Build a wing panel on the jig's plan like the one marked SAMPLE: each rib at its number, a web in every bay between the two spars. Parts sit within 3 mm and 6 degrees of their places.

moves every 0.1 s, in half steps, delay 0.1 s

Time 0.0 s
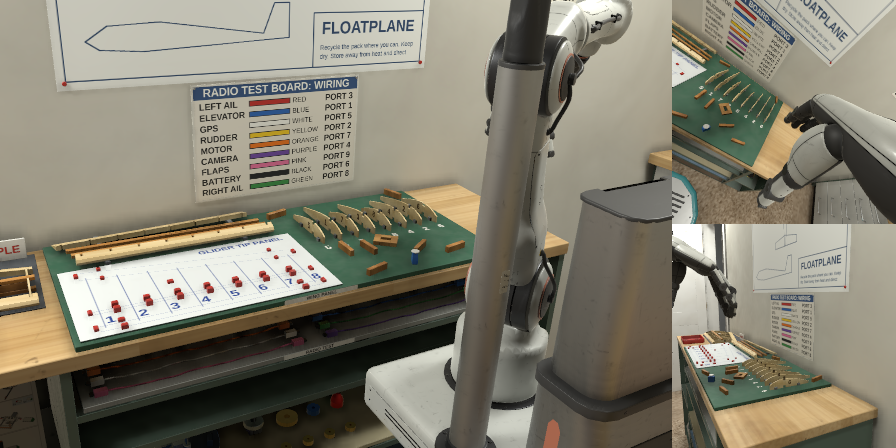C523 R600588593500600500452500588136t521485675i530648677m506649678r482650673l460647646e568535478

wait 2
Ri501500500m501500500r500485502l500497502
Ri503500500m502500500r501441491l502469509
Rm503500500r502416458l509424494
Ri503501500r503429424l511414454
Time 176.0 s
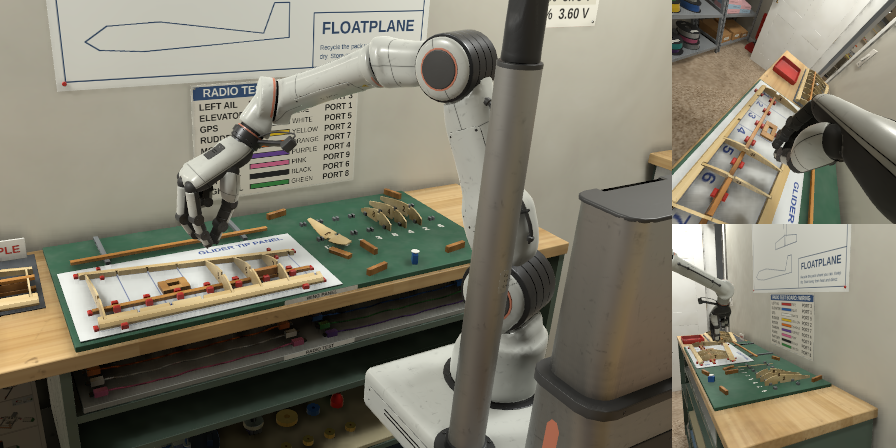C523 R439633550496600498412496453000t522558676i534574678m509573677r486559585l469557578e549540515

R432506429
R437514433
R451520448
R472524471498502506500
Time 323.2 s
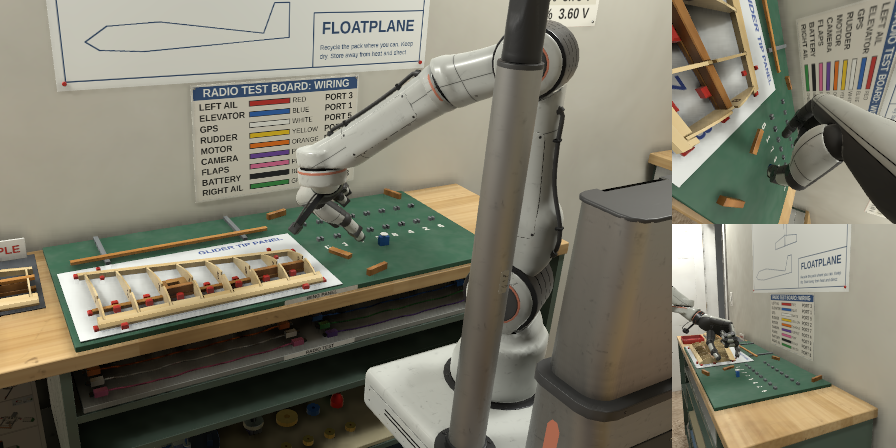C523 R511640589555570545436500577039t521525677i522609678m509562605r486557594l470555584e575533495

R492514487514470486500
R490518486515472488500
R490526488511480493500
R492530493506490496500
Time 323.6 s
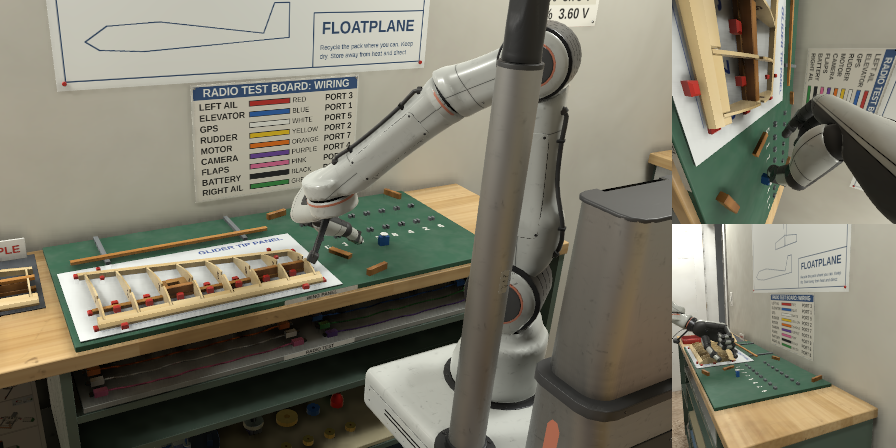C523 R508643587550559563421500562039t521525677i522609678m509562605r486557594l470555584e574533495

R497520497501496498500
R500506500
R502500501
hold
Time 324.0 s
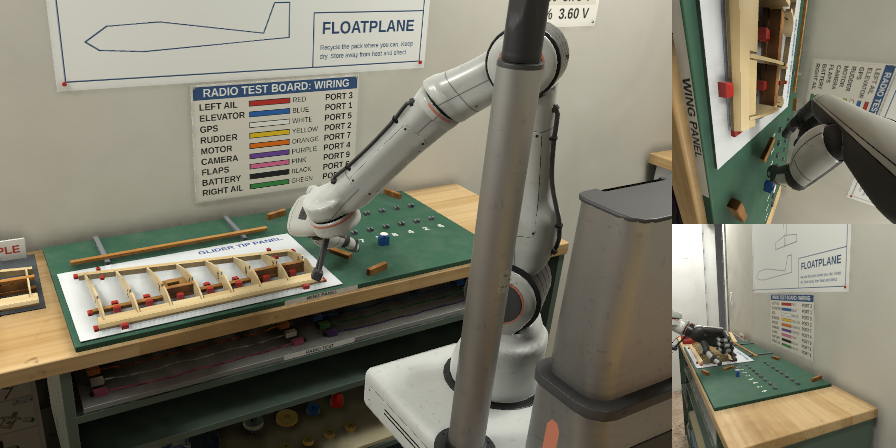C523 R507646586549558566420500560039t521525677i522609678m509562605r486557594l470555584e572533496

hold
R506510502502500501500
R508520503
R506524502
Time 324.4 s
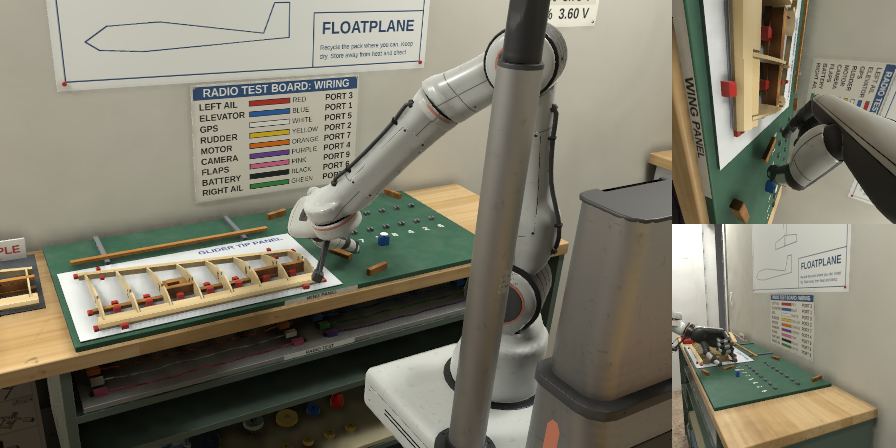C523 R508649587549557566420500560039t521525677i522609678m509562605r486557594l470555584e570533497

R504520501
R503514499
hold
hold
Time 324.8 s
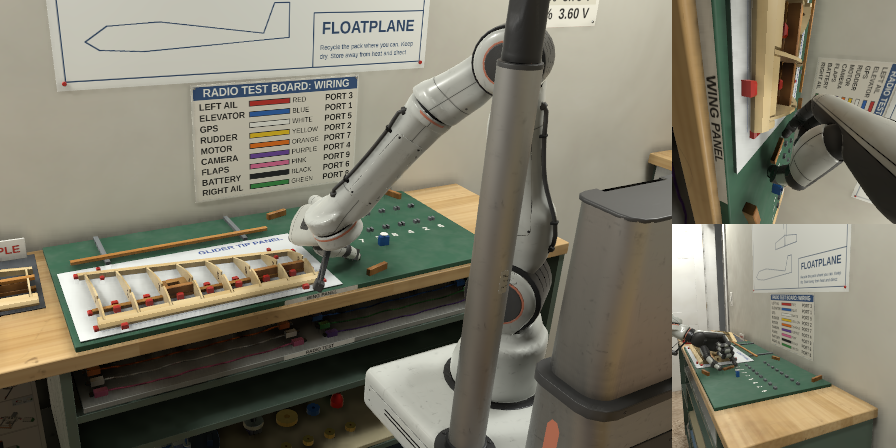C523 R508652587549557566420500559039t521525677i521608678m509562605r486557594l470555584e567534498

R502500501
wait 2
Rt500506500i500496501
hold
Rt500506500i500495500
Rt500505500i500493500
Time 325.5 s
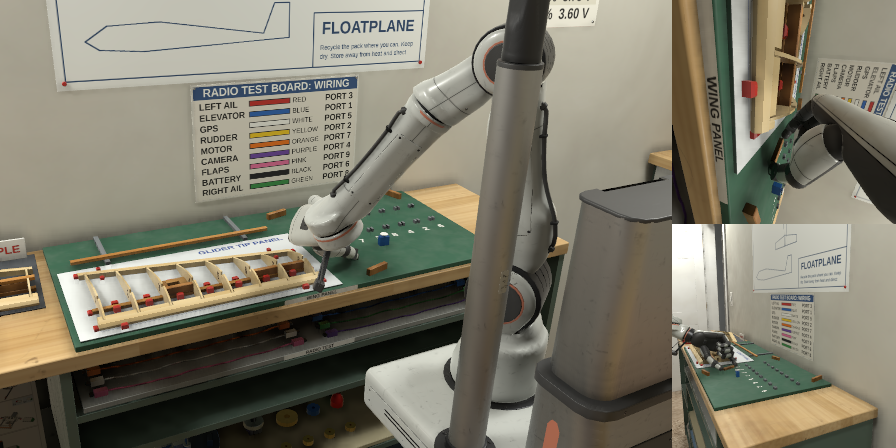C523 R508651587548557566420499559033t521530677i521607679m509562605r486557594l470555584e567534498

Rt500505500i500492500
Rt500505500i500493500
Rt501502499i501495499
Rt501503499i501494499m500500496r500501497l501501497
Rr500500496
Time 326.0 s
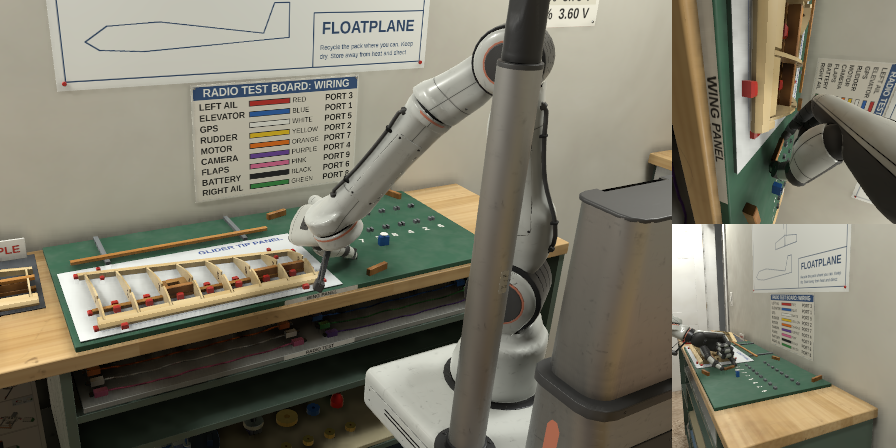C523 R508652587549557566420500559029t521532677i521604679m509562605r486557594l470555584e567534498

Rt500505499i501493499m500500495r500500496l501500496
Rm500500496r500500496l500500497
hold
R502498501m500500497r500501497l500501498
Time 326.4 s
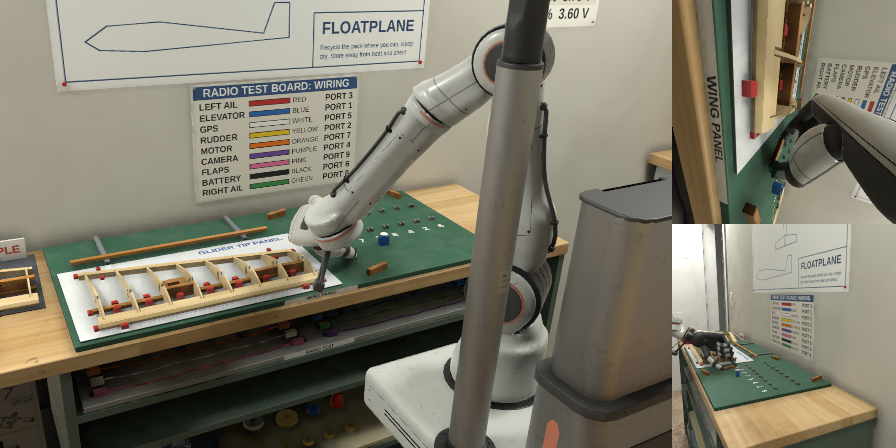C523 R508652587549557566420499559029t521533677i521603679m509562599r486557588l470556580e567534498

R502496501
R502492501
R502490501
R500488500
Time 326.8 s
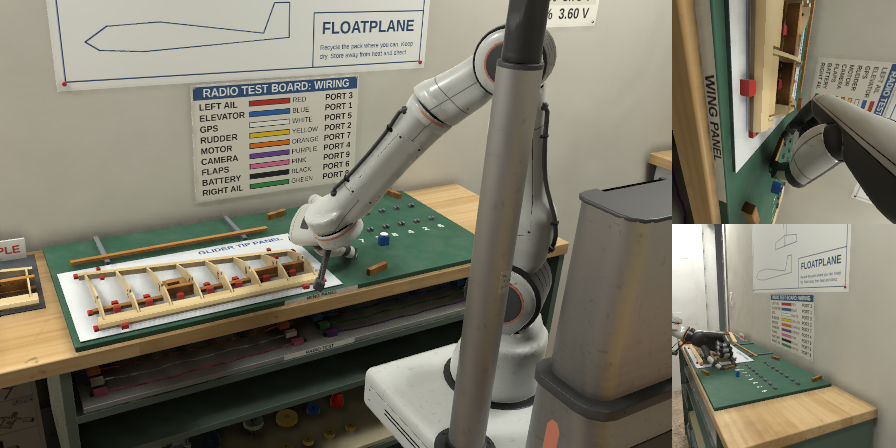C523 R508650587549557566420500559029t521532677i521603679m509562597r486558586l469557578e569534497

R500488500
R502490501
hold
hold
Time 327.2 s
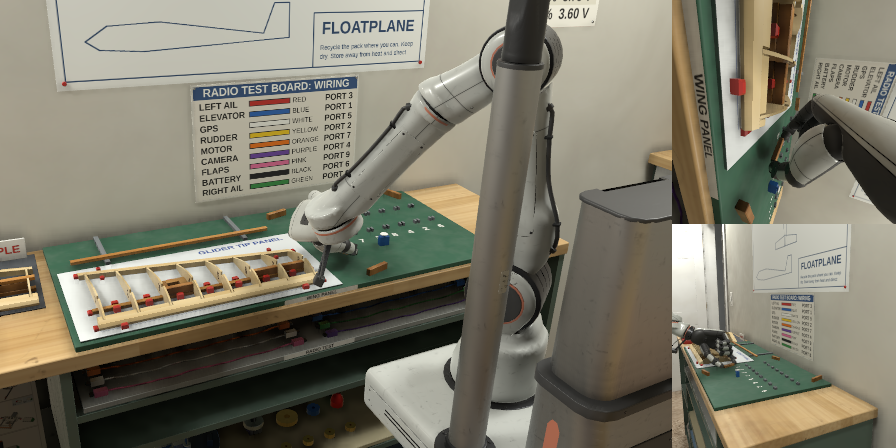C523 R508649587549557566420500559029t521532677i521603679m509562597r486558586l469557578e570533497

hold
hold
R500484500499498502500
R502470501496496505500
R504470499488488509500
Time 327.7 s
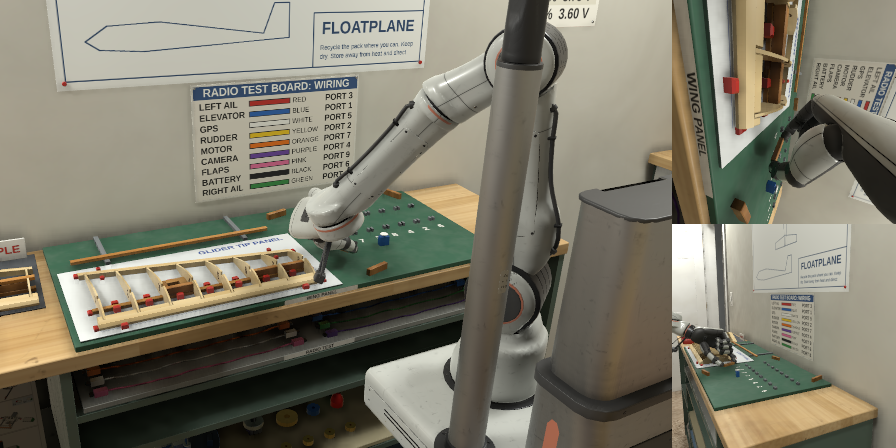C523 R508646587547559566419499558029t521532677i521603679m509562597r486558586l469557578e574533495

R506480500478482513500
R508486501476480515500
R506486502476480515500
R504488501478482513500
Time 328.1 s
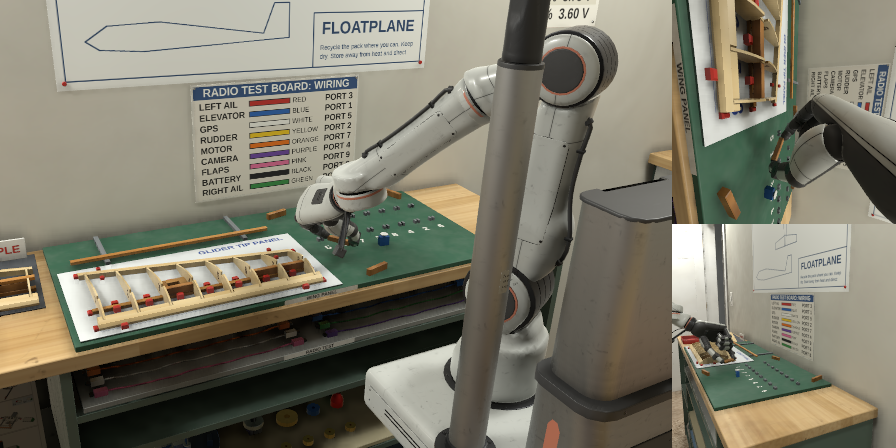C523 R509643587532573561411501546029t521532677i521603679m509562597r486558586l469557578e587534486

R503488503481484512500
R503492503484488509500
R501492504489492507500
R501494504492494505500
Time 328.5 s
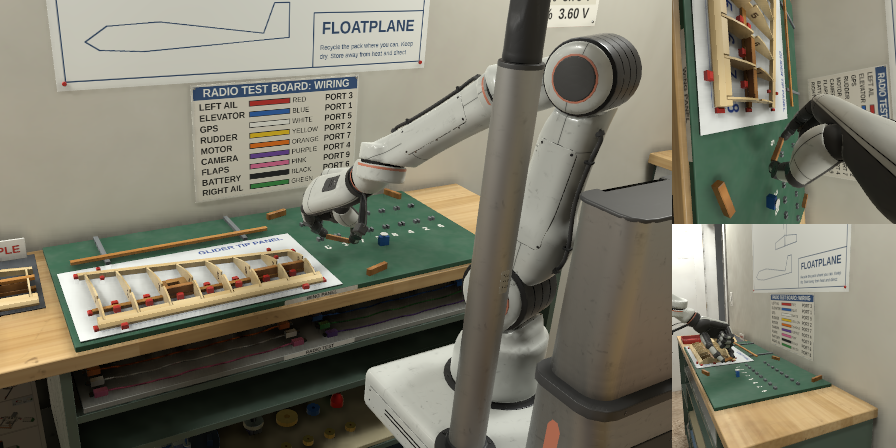C523 R508642587521582554407500536029t521532677i521603679m509562597r486558586l469557578e589535480

R501494503494496504500
R503496503494496504500
R503496503495496502500
R505496504495496502500
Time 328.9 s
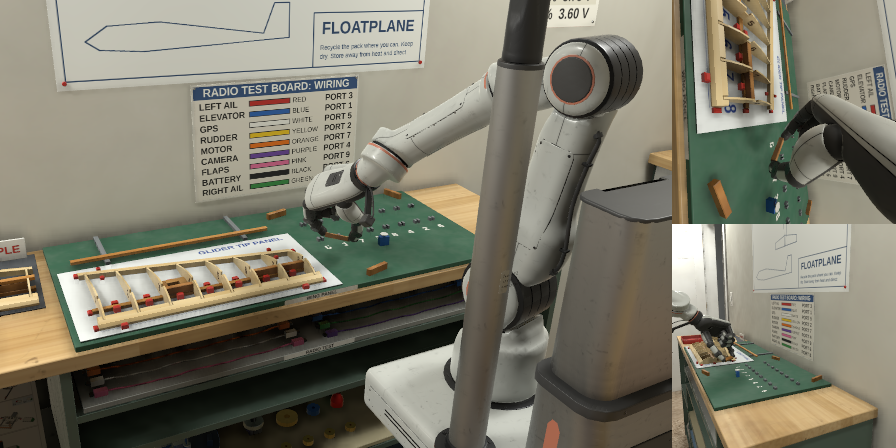C523 R508641588517584551405499533029t521532677i521603679m509562597r486558586l469557578e589535479

R506498502493496502500
R503496503493496502500
R505498504491494501500
R505498504489492502500
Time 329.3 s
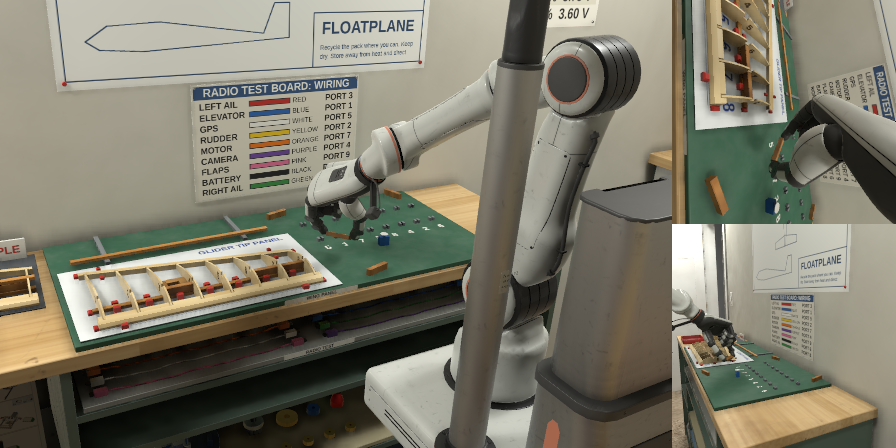C523 R509641588514588546404500529029t521532677i521603679m509562597r486558586l469557578e588535479

R502494505483488505500
R500490506479484505500
R499492508476482506500
R501492509472480507500
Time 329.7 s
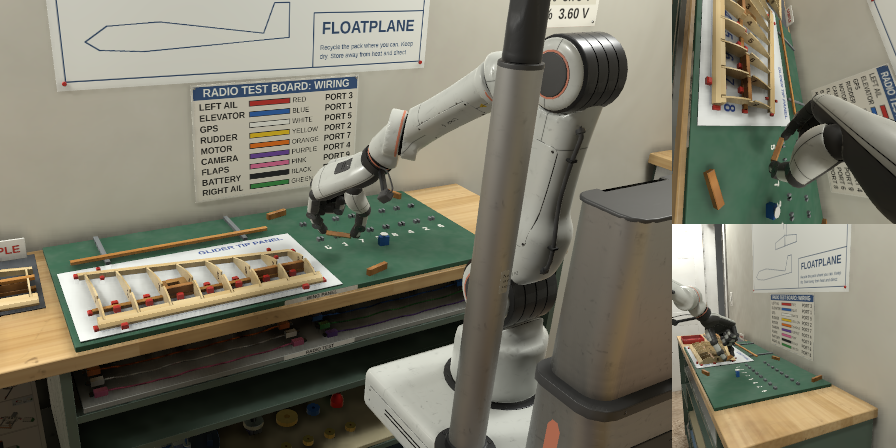C523 R508640588505594534401499516029t521532677i521603679m509562597r486558586l469557578e583534483

R502494511471478504500
R503496514471478504500
R504502512470480502500
R502504511470480500500
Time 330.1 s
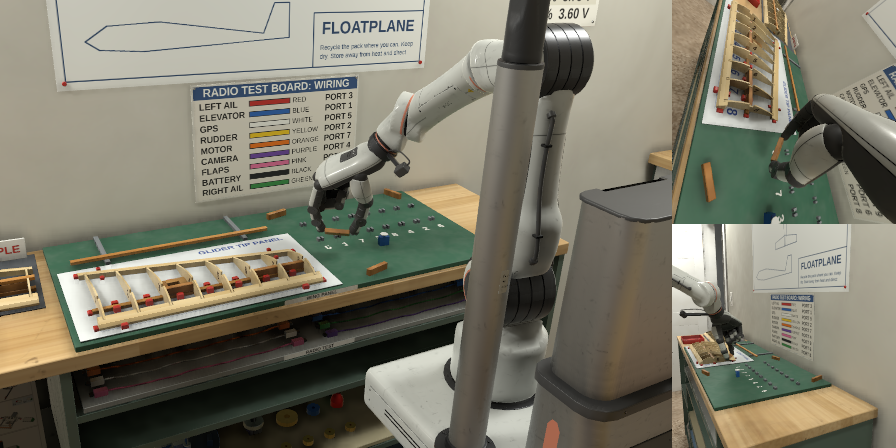C523 R508639590498599513400498500029t521532677i521603679m509562597r486558586l469557578e576533496

R502506511471478498500
R503508510469478497500
R502508507470478496500
R502510507470480494500
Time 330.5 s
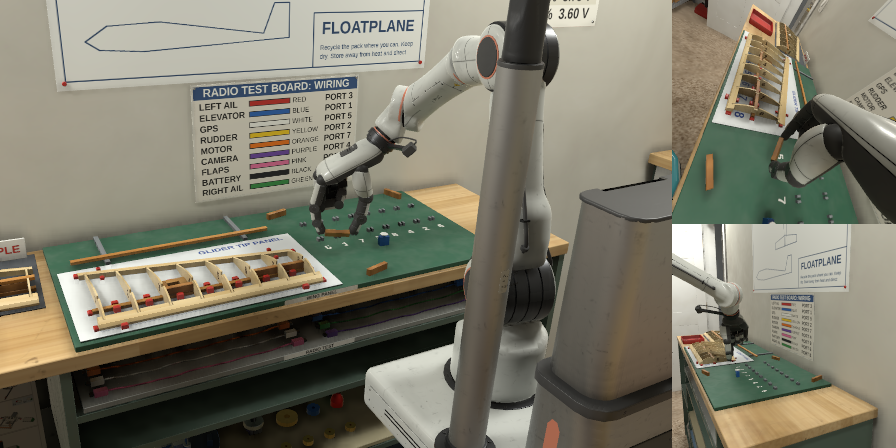C523 R508640591499600492401498483029t521532677i521603679m509562597r486558586l469557578e570536515

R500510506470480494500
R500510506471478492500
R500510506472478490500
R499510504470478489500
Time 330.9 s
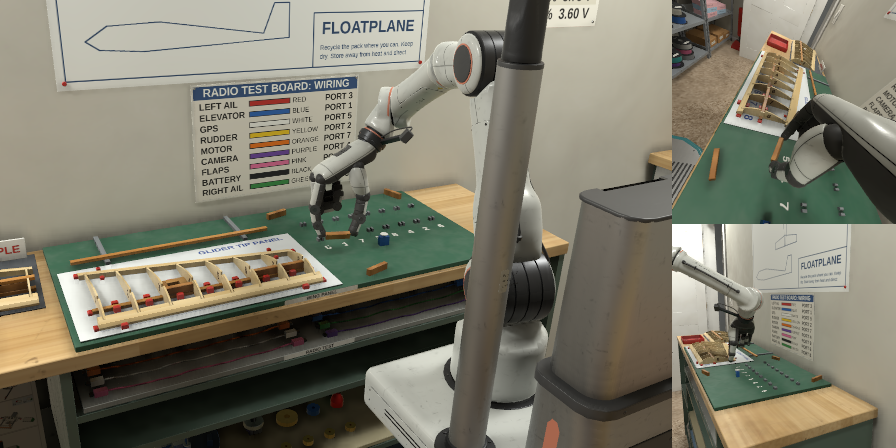C523 R509642591508596472405498468029t521532677i521603679m509562597r486558586l469557578e564543532

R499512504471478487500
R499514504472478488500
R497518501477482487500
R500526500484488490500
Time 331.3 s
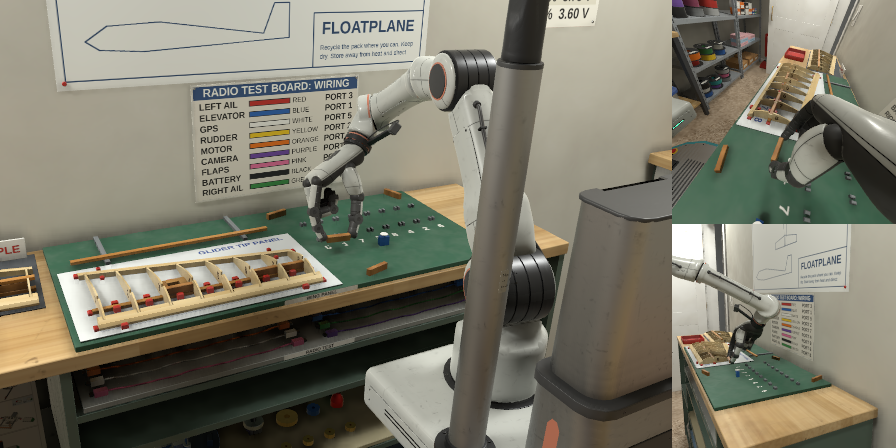C523 R508645592520588457411498455029t521532677i521603679m509562597r486558586l469557578e558554547

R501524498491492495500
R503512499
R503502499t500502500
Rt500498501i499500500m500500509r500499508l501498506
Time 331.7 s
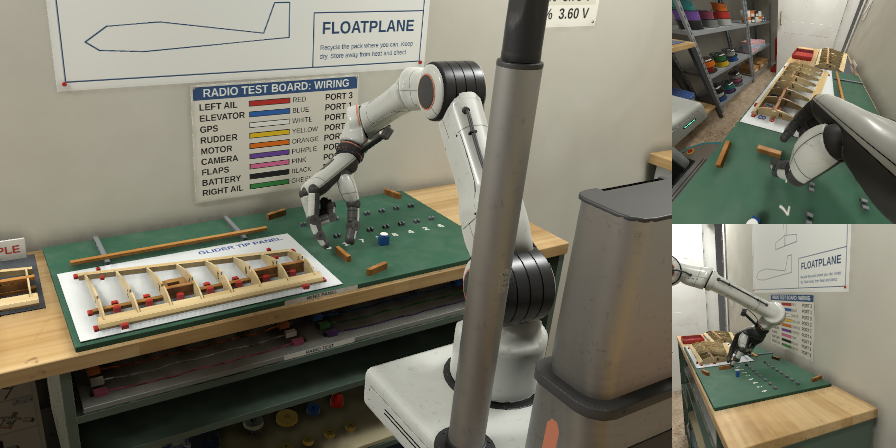C523 R508648592522587455412498453021t521537676i522597678m509562597r486558586l469557578e556557550

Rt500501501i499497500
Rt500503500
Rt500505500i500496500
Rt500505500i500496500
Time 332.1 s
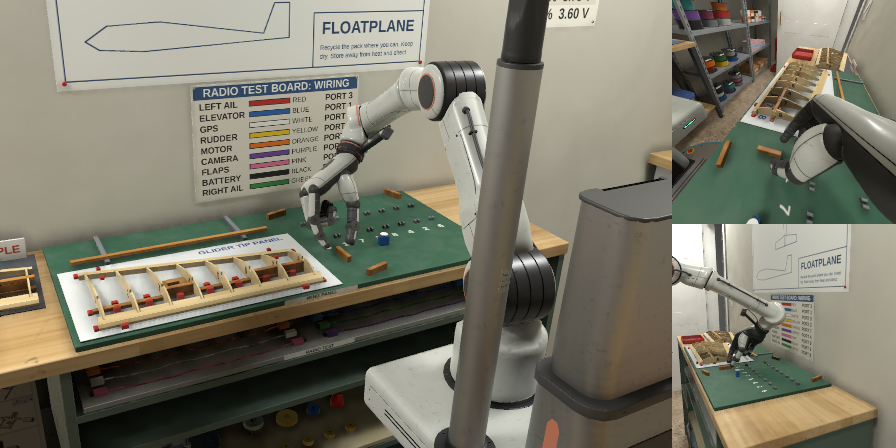C523 R508648592522587455412498453017t522540676i522594678m509562605r486557594l470555584e556557550

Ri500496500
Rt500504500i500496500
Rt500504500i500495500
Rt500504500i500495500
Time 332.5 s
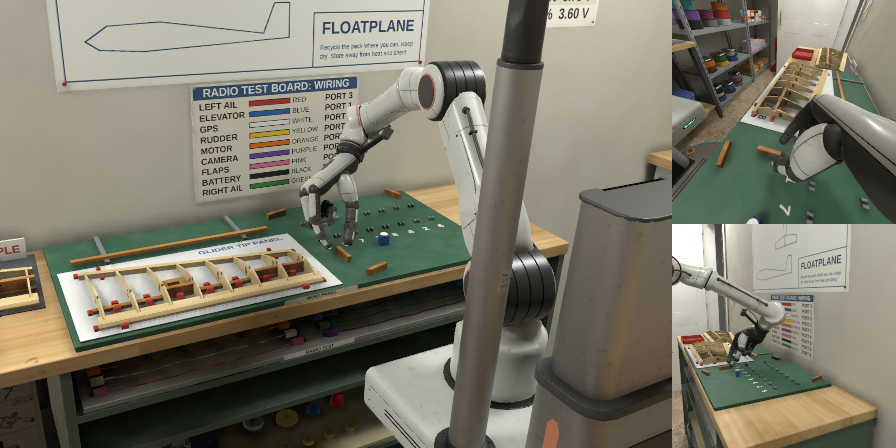C523 R508648592522587455412498453011t522544677i522590678m509562605r486557594l470555584e556557550

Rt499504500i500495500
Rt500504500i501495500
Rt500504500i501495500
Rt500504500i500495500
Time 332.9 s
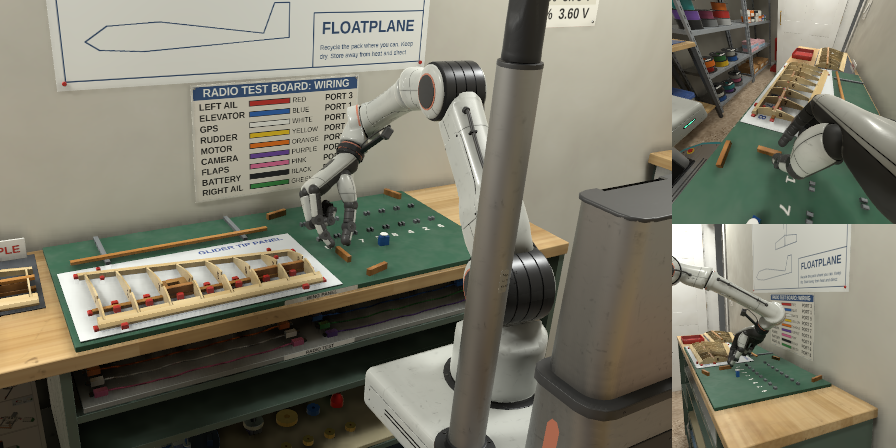C523 R509648592522587455412498453002t522549677i523583678m509562606r486557594l470555584e556557550

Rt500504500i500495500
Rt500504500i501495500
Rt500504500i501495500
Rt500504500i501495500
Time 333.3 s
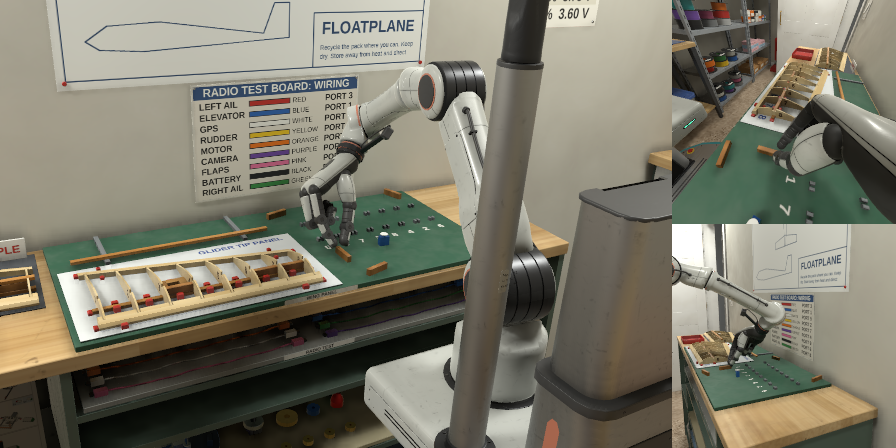C523 R509648592522587455412498453000t522554677i523578678m509562606r486557594l470555584e556557550

Rt500497500i499505500
Rt499490500i498512500
R501496498t499484500i497520501
R501494498t500482500i499517500
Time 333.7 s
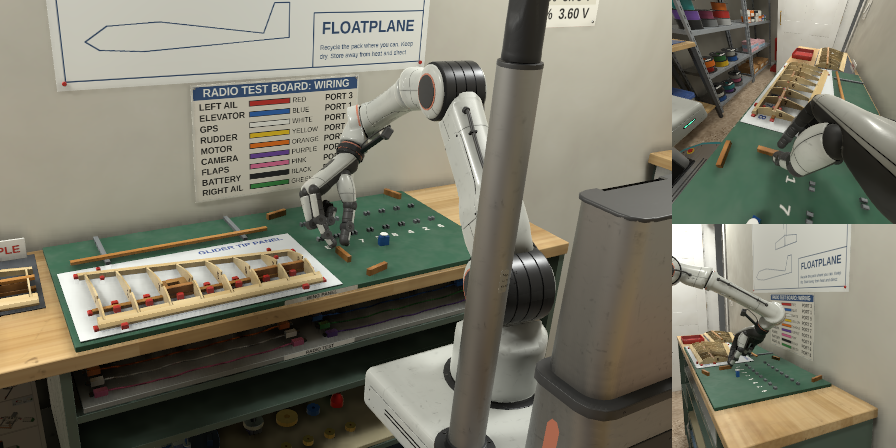C523 R508647592522587455412498453007t521546677i522588679m509562606r486557594l470555584e556557550

R503492499t500482500i499517499
R503490499t500484500i500515499
R499484502
R493472508500504500500
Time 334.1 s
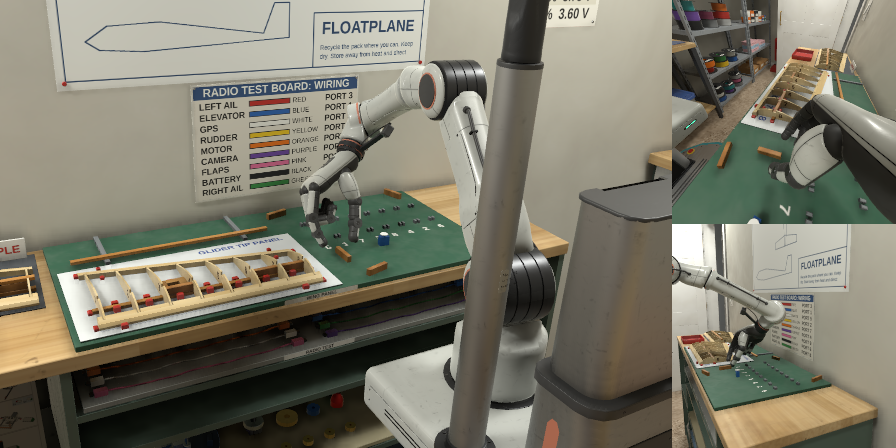C523 R508645592522587455411498454038t521525677i521608678m509562606r486557594l470555584e556556550

R488464517502510501500
R485470524502522501500
R484482526502532501500
R487492523504536501500
